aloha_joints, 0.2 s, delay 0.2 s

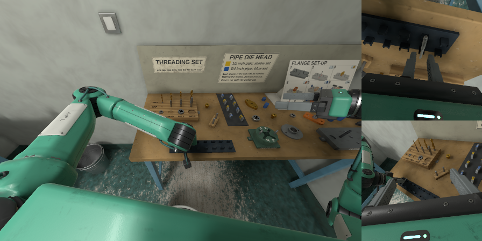R joints 30 40 14 128 -88 90 4, 493 -270 1170, 49 77 -41, 77 -60 -22, 110. L joints 81 25 -97 131 -130 100 -65, 451 55 918, 49 7 -87, -16 99 -1, 22. Torso joints 621. Base. Head 9 47. Camera 133 11 1411, 67 11 -73, 16 -99 0
[1.420, 0.436, -1.693, 2.291, -2.268, 1.738, -1.132, 0.20, 0.526, 0.702, 0.239, 2.241, -1.527, 1.565, 0.077, 1.00, 0.621, 0.000, 0.000, 0.000, 0.157, 0.822]

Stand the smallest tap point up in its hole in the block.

[1.383, 0.430, -1.739, 2.275, -2.331, 1.716, -1.119, 0.20, 0.525, 0.702, 0.240, 2.241, -1.527, 1.565, 0.077, 1.00, 0.621, 0.000, 0.000, 0.000, 0.157, 0.821]
